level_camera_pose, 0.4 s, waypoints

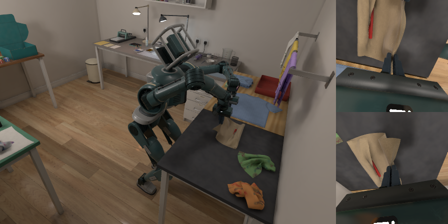R 386 733 988, 16 98 11, -86 8 51, 2. L 452 733 1106, -2 98 -19, -85 8 51, 7. Base. Camera 1592, 4 57 82, 100 -6 0
R597683497516598511414508551002 L613683526498598481415508551007 B500500500

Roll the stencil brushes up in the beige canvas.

R607677491522597512415513551001 L624677520500597476415513551006
